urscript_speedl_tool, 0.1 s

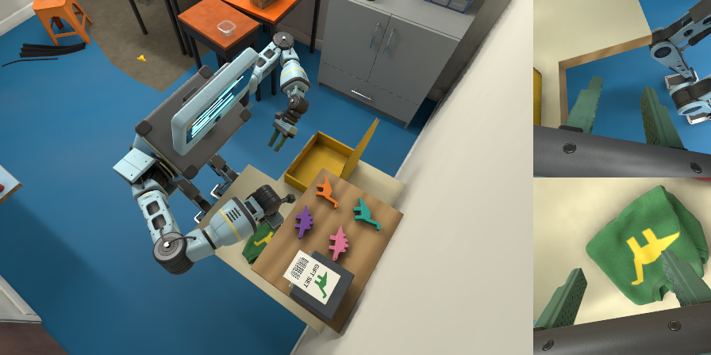R -25 1058 367, 1 100 0, 62 0 -78, 78. L -5 1121 739, -51 60 -61, -52 35 78, 40. Base. Camera 1936, -3 89 46, 100 3 0

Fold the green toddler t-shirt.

speedl(in_tool([0.005, 0.004, 0.005, -0.04, 0.00, 0.13]), a=5) # right
rq_move(75) # right
speedl(in_tool([0.000, 0.000, 0.000, 0.00, 0.00, 0.00]), a=5) # left
rq_move(162) # left
set_base([0.000, 0.000, 0.00])
